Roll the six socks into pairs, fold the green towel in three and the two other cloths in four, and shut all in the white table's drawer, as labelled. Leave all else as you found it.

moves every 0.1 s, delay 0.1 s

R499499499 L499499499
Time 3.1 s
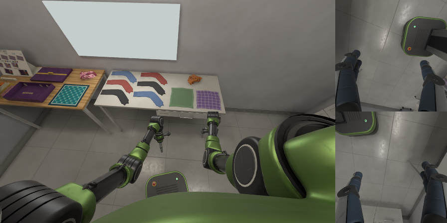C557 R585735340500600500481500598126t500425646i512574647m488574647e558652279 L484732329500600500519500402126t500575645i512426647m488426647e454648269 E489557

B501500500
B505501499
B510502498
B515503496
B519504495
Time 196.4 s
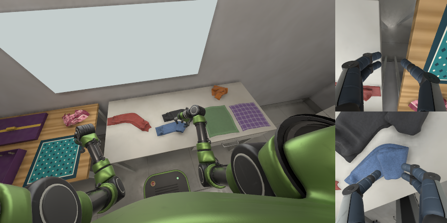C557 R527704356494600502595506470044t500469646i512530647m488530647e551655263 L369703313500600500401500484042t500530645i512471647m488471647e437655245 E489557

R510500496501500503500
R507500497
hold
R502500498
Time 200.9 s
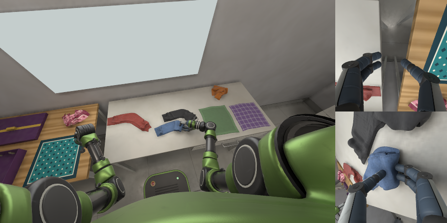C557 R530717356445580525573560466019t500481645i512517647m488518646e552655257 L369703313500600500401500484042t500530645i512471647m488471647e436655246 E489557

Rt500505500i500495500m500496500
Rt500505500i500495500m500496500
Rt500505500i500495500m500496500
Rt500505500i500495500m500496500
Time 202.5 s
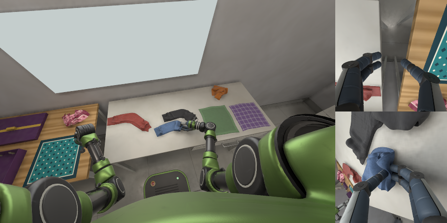C557 R530718355445580525573560467001t500487646i512505647m488506647e552655257 L369703313500600500401500484042t500530645i512471647m488471647e436655246 E489557

R500497498500499499500m500480489
R499493497499497497500
R498489495498495493500
R497485495496493491500
R496483495495491488500
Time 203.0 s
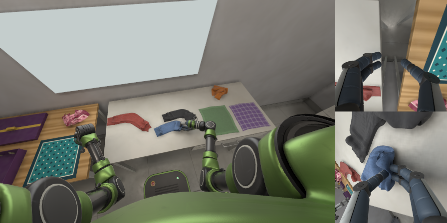C557 R530715354449584521577555469001t500487646i512505647m488506647e552655256 L369703313500600500401500484042t500530645i512471647m488471647e436655246 E489557

R495482496495490487500
R493483496495489484500
R492484497495490483500
R490486499495490482500
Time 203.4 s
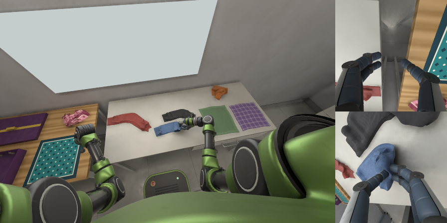C557 R528710353462592510589539476001t500488646i512505647m488506647e552655258 L369703313500600500401500484042t500530645i512471647m488471647e436655246 E489557

R488487502496490481500t500527485
R486489506496490481500
R485491507497491481500
R485492509497492481500
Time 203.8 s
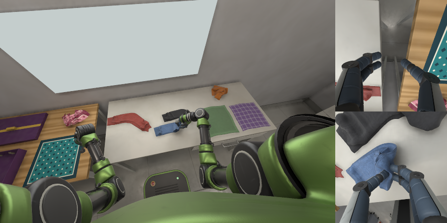C557 R524707354483598503597518485000t500488645i512505647m488506647e552655264 L369703313500600500401500484042t500530645i512471647m488471647e437655246 E489557

R484493508498492481500
R484494506498492481500
R483496503498492480500
R483498500499492480500
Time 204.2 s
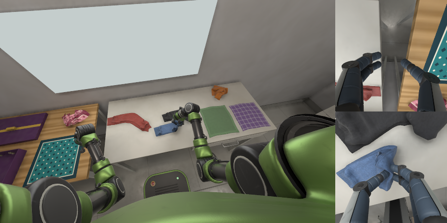C557 R519705356505600499600495494000t500489645i512505647m488506647e549654271 L369703313500600500401500484042t500530645i512471647m488471647e437655245 E489557

R483500498500491480500
R483503496500491480500
R483504495501491480500
R483506495501491481500
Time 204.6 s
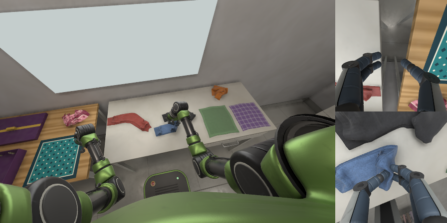C557 R515706356525597500597475503000t500489645i512506648m488506647e546653274 L369703313500600500401500484042t500530645i512471647m488471647e437655245 E489557

R483507495502491482500
R484509495502492483500
R485510495502492484500
R486511496502492486500
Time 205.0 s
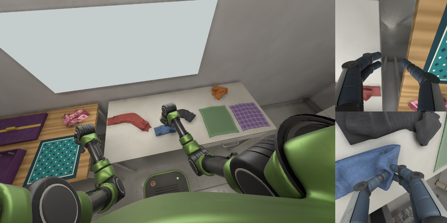C557 R509709355547588506587453512000t500490645i512506648m488506647e540652277 L369703313500600500401500484042t500530645i512471647m488471647e437655245 E489557

R488513496502493488500
R491511497502494492500
R494509498501496495500
R497505498501498497500
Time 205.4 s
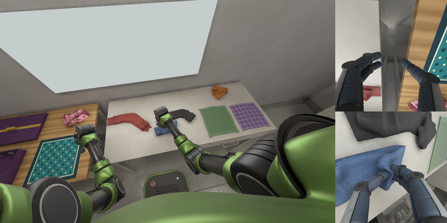C557 R506712354556582511581443517000t500490645i512506648m488506647e537651279 L369703313500600500401500484042t500530645i512471647m488471647e437655245 E489557

hold
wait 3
Rt500518491i500484492m500487493
Rt500504497i500499496m500501497
Rt500492501i500511499m500511500
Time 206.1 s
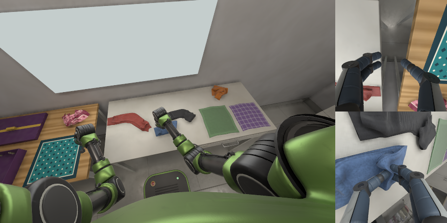C557 R505713354557581513579442517000t500490645i512506648m488506647e536651279 L369703313500600500401500484042t500530645i512471647m488471647e437655245 E489557

Rt500489501i500513499m500513500
Rt500488502i500512500m500512501
Rt500494501i500507500m500506500
Rt500499500i500502500m500502500
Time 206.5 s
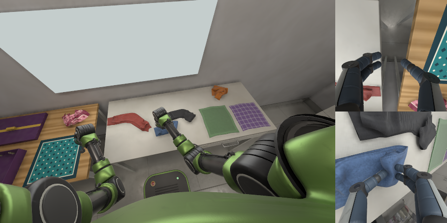C557 R505713354557581512579442517020t500481645i512518647m488518647e537651279 L369703313500600500401500484042t500530645i512471647m488471647e437655245 E489557

Ri500499500m500499500
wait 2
R499500499499500504500t500492500i500508500m500508500
R497500499498500507500t500489500i500511500m500512500
R496500498498500511500
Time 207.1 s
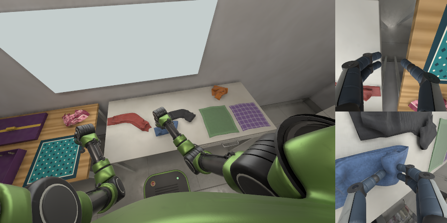C557 R505713354555582512580443517028t500477645i512522647m488522647e537651279 L369703313500600500401500484042t500530645i512471647m488471647e437655245 E489557

R495501498497500514500t500494500i500506500m500506500
R495501497497500516500
R495499498496500517500
R496496498497500515500
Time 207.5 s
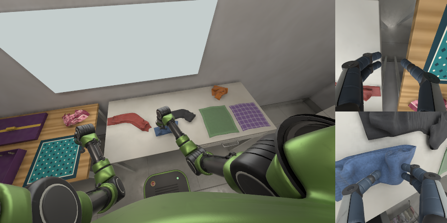C557 R502714353540591509589459519044t500469645i512530647m488530647e540652277 L369703313500600500401500484042t500530645i512471647m488471647e437655245 E489557

R497493499497500514500
R499490499498500511500
R500487499498500509500
R502486499498500508500
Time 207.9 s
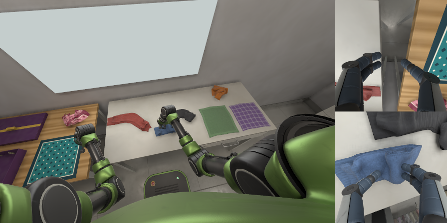C557 R501712353528596506594472520045t500469645i512530647m488530647e542653276 L369703313500600500401500484042t500530645i512471647m488471647e437655245 E489557

R503486500498500509500
R505486500498500510500
R506487501498500510500
R507488501498500510500
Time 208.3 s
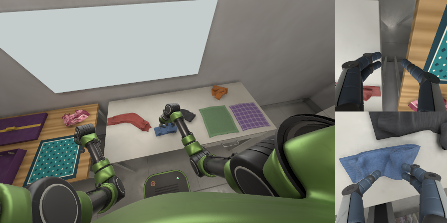C557 R502707353518598504596482521045t500469645i512530647m488530647e543653275 L369703313500600500401500484042t500530645i512471647m488471647e437655245 E489557

R509489501498500510500
R511491501497500511500
R513493502497500511500
R514496502497500511500
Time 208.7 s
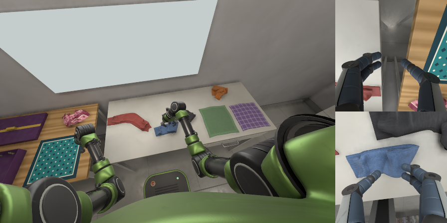C557 R504704354506600501598494521045t500469645i512530647m488530647e546653275 L369703313500600500401500484042t500530645i512471647m488471647e437655245 E489557

R515498502498500510500
R514499502499500508500
R514499502499500507500
R514499502499500506500
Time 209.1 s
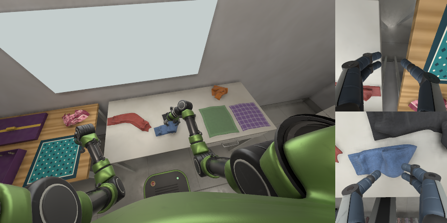C557 R509703355494600499597507521045t500469645i512530647m488530647e548653274 L369703313500600500401500484042t500530645i512471647m488471647e437655245 E489557

R515499502498500506500
R514499503499500505500
R514499503499500504500
R511500502499500503500
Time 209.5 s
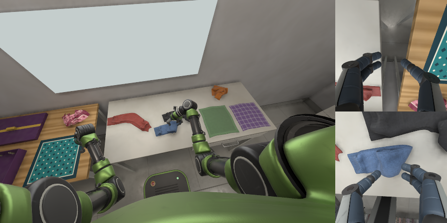C557 R513703355488599497597512521045t500469645i512530647m488530647e549653275 L369703313500600500401500484042t500530645i512471647m488471647e437655245 E489557

R509500501
hold
hold
hold
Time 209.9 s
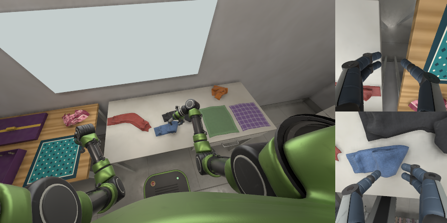C557 R515703356486599497597515521045t500469645i512530647m488530647e550653276 L369703313500600500401500484042t500530645i512471647m488471647e437655245 E489557

hold
R504500499500502502500t500502500i500498500m500498500
R508500499500504505500t500510497i500492498m500492498
R513502498499508508500t500503500i500498500m500498500
R516503497499510510500t500511497i500491498m500491498
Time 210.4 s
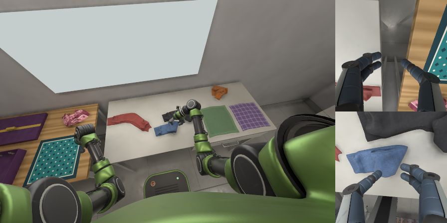C557 R517703356483598497597518518036t500473644i512527646m488526646e550653275 L369703313500600500401500484042t500530645i512471647m488471647e437655245 E489557

R517505497498512511500t500498502i500501501m500501501
R517506497499512512500t500497501
R517507497499512513500
R516508496500513514500
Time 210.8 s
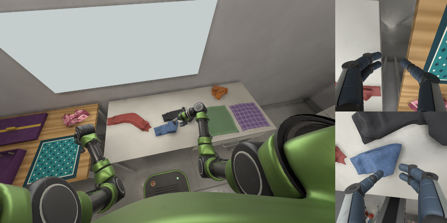C557 R522705356470595498595530505035t500474645i512526646m488526646e552654272 L369703313500600500401500484042t500530645i512471647m488471647e437655245 E489557

R515510497500512515500
R513512497501511515500
R509514498501507515500
R505516498502505514500
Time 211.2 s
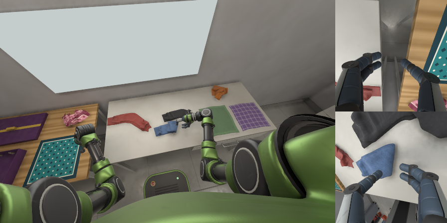C557 R526709355452588504587548492037t500472645i512526647m488526647e554655267 L369703313500600500401500484042t500530645i512471647m488471647e436655245 E489557

R500516500502502512500
R497515500501501510500
R493513500501500507500
R489510500500500505500
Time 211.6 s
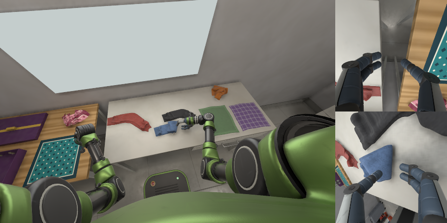C557 R526713355442581506581558492037t500472645i512526647m488526647e554654268 L369703313500600500401500484042t500530645i512471647m488471647e436655245 E489557

R486507500
R484503501
R484501501
R484500501
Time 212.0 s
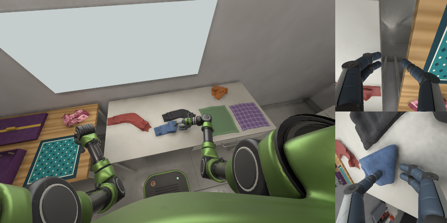C557 R521716355440580506579560492037t500472645i512526647m488526647e554654270 L369703313500600500401500484042t500530645i512471647m488471647e436655245 E489557

R484500500
R484500500
R487499500
R490499500
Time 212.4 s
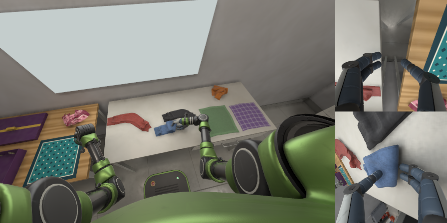C557 R516716356440580506579560492037t500472645i512526647m488526647e554654270 L369703313500600500401500484042t500530645i512471647m488471647e437655245 E489557

hold
hold
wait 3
R498499500t500505500i500495500m500495500
R497500500
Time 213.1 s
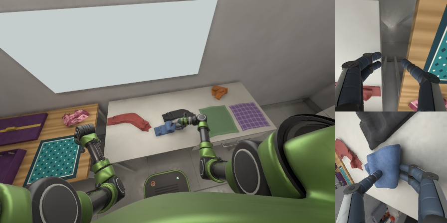C557 R514716356440580506579560492037t500472645i512526647m488526647e553654270 L369703313500600500401500484042t500530645i512471647m488471647e437655245 E489557

Ri500495500m500495500
R499501499t500505500i500495500m500495500
R500503499i500495500m500495500
R500504499t500505500i500495500m500495500
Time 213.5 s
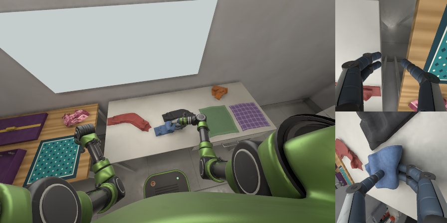C557 R513716356440580506579560492025t500478645i512521647m488520647e553654270 L369703313500600500401500484042t500530645i512471647m488471647e437655245 E489557

R500505499t500505500i500495500m500495500
R500504499t500505500i500495500m500495500
R500503499t500505500i500495500m500495500
Rt500505500i500495500m500494500
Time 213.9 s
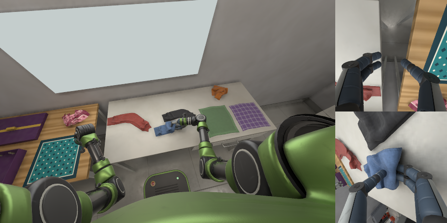C557 R513718356440580506579560492017t500482646i512516647m488516647e553654270 L369703313500600500401500484042t500530645i512471647m488471647e436655245 E489557

Rt500506500i500494500m500494500
Rt500506500i500494500m500494500
Rt500502499i500493499m500493499
Ri500493499m500493499
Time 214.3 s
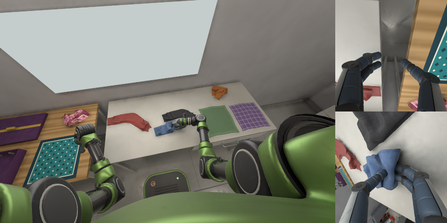C557 R513718356440580506579561492011t500484647i512512648m488512648e553654270 L369703313500600500401500484042t500530645i512471647m488471647e436655245 E489557

Ri500492499m500492499
Ri500493499m500493499
Ri500492499m500492499
Ri500497498m500496498
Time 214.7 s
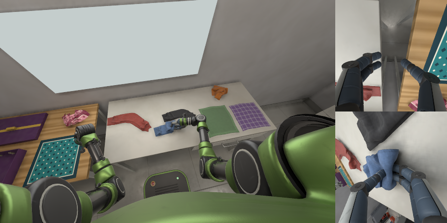C557 R513718356440580506579560492009t500481647i512508648m488507648e553654270 L369703313500600500401500484042t500530645i512471647m488471647e436655245 E489557

Rt500514494i500490495m500490495
Rt500524489i500483491m500483491
Rt500530485i500478489m500478488
Ri500479489
Rm500479489
R501497498500499498500
R501493496500498496500
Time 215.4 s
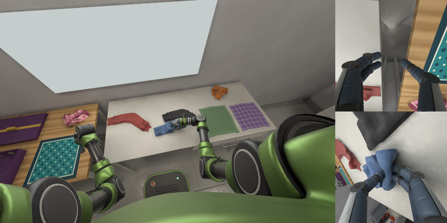C557 R513718356440580506579560492005t500482646i512505647m488504647e553654270 L369703313500600500401500484042t500530645i512471647m488471647e437655245 E489557

R500489494500496493500
R498486493500495490500
R497484493500494488500
R495483492499493487500
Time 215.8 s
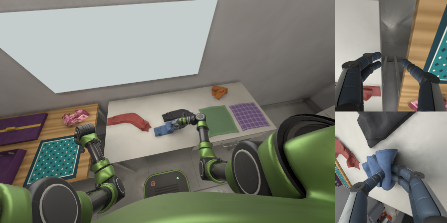C557 R513715355445584504583555494005t500482646i512505647m488504647e553654269 L369703313500600500401500484042t500530645i512471647m488471647e436655245 E489557

R494483494499493485500
R492484495500492483500
R490486497501492481500
R488487499501492481500
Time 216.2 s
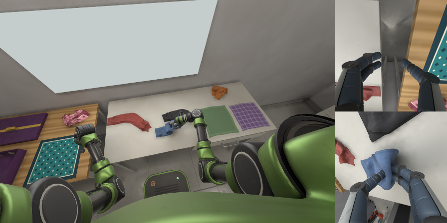C557 R511710353460592499592540501005t500483646i512505647m488505647e552655267 L369703313500600500401500484042t500530645i512471647m488471647e437655245 E489557

R486489500501493481500
R484490501502494481500
R483492501502494480500
R482493502503494480500
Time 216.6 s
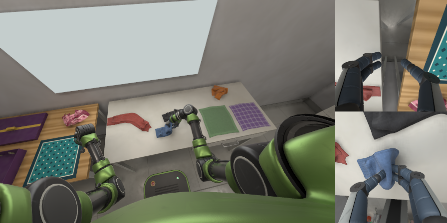C557 R507707353484599498598516510005t500484645i512505647m488505648e549654271 L369703313500600500401500484042t500530645i512471647m488471647e437655245 E489557

R482494501503494480500m500478488
R482496499503494481500
R483498497503494481500
R483500495504494481500
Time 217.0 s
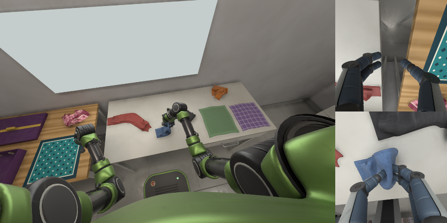C557 R502705353504600501599495516004t500484645i512506647m488506648e546653274 L369703313500600500401500484042t500530645i512471647m488471647e437655245 E489557

R483502494505494480500
R483504493505494481500t500526487
R484506493505494481500
R484507492505493482500
